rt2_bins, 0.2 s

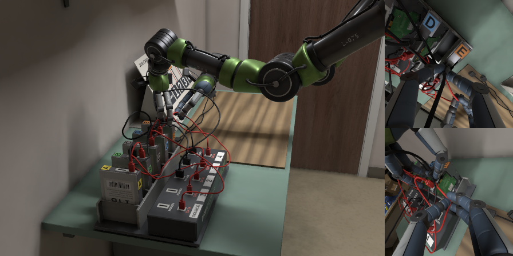R 682 -23 167, 45 69 -57, 54 -72 -44, 0, tips 0 -4 146, 12 4 147, -12 3 147. L 726 42 176, -6 10 -99, 57 -81 -12, 16, tips 0 1 142, 12 -15 144, -12 -51 147. Base. Camera 318 1142 690, 24 -87 -43, -96 -26 -2

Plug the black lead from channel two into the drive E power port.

0 128 128 128 128 128 128 255 128 128 128 128 128 128 128 128 128 128 128 128 126 115 124 253 128 128 128 128 128 128 128 128 128 128 128 128
